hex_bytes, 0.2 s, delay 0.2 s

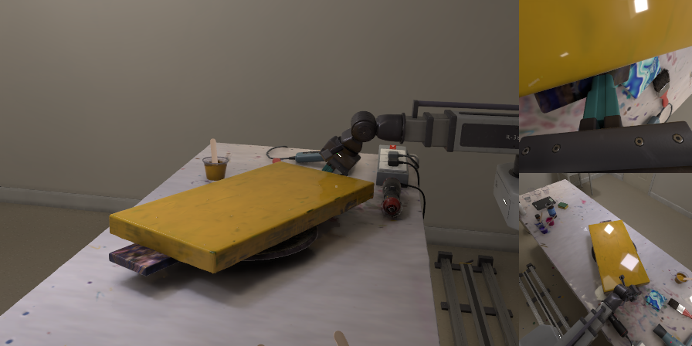R 194 488 1689, -50 82 27, -76 -57 33, 0. Base. Camera 567, 1 28 96, 100 -3 0

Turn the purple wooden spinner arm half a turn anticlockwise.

7A29E59457F6905692FFF800800800
